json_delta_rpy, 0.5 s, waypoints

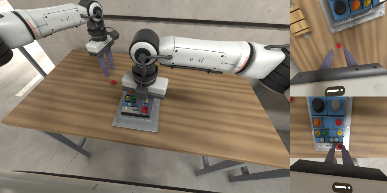R 391 31 87, 0 0 -100, -20 -98 0, 26. L 608 236 90, 0 -1 -100, -97 23 0, 43. Base. Head 5 52. Camera 145 7 482, 62 6 -78, 10 -100 0

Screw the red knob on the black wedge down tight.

{"right": {"position": {"x": 0.5, "y": 1.4, "z": -0.1}, "rotation": {"roll": 0.0, "pitch": 0.1, "yaw": -19.1}, "grip": 0.32}, "left": {"position": {"x": -0.1, "y": -0.3, "z": 0.3}}, "base": {"forward": 0.1, "left": 0.2, "turn_left": 0.0}, "head": {"pan": -0.5, "tilt": -0.1}}
